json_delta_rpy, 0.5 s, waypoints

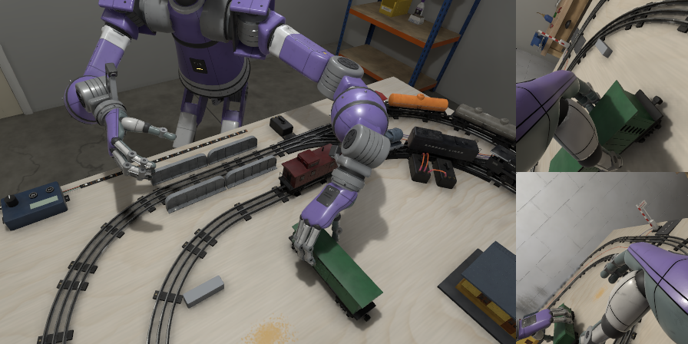R 586 112 195, 2 97 -24, 100 -2 0, 82, tips 15 -2 124, 21 95 125, 4 96 125, -12 96 122. L 634 466 64, 25 23 -94, -68 74 0, 69, tips 15 -5 124, 21 -89 125, 4 -89 125, -12 -90 122. Camera 1046 378 642, -71 -10 -70, -20 98 7

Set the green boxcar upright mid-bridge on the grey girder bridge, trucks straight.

{"right": {"position": {"x": 24.5, "y": 62.8, "z": -35.9}, "rotation": {"roll": -11.6, "pitch": -2.6, "yaw": -2.4}, "thumb": {"thumb_x": 0.1, "thumb_y": -0.3, "thumb_z": 0.0}, "index": {"index_x": -0.1, "index_y": -0.6, "index_z": 0.4}, "middle": {"middle_x": -0.1, "middle_y": 0.5, "middle_z": 0.0}, "ring": {"ring_x": -0.1, "ring_y": -0.2, "ring_z": 0.0}}, "left": {"position": {"x": 0.2, "y": 0.8, "z": -8.0}, "grip": 0.53, "thumb": {"thumb_x": 0.1, "thumb_y": -9.7, "thumb_z": 0.1}, "index": {"index_x": 0.0, "index_y": 10.5, "index_z": 0.0}, "middle": {"middle_x": 0.0, "middle_y": 9.3, "middle_z": 0.0}, "ring": {"ring_x": 0.0, "ring_y": 9.2, "ring_z": 0.0}}}
